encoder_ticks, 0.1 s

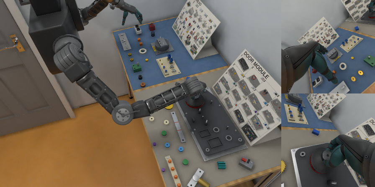R joints 29 35 -16 77 61 -68 -37, 618 -332 90, 1 1 -100, 77 64 1, 33, tips 15 23 124, 24 71 125, 5 71 125, -10 43 56. L joints 6 42 -2 142 41 -96 25, 418 251 254, 0 -1 -100, -98 20 -1, 96, tips 15 12 123, 21 -106 124, 4 -106 125, -13 -107 122. Torso joints 466. Base. Camera 177 -1039 1097, 12 63 -77, 96 -27 -8
2372,2447,1863,2927,2740,1275,1626,33,15,23,124,24,71,125,5,71,125,-10,43,56,2112,2530,2029,3659,2511,961,2334,96,15,12,123,21,-106,124,4,-106,125,-13,-107,122,466,0,0,2048

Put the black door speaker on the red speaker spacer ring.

2363,2445,1862,2915,2739,1285,1615,18,18,60,110,22,51,119,5,52,118,-10,43,56,2111,2531,2031,3661,2512,959,2335,96,15,12,123,21,-106,124,4,-106,125,-13,-107,122,465,0,0,2048
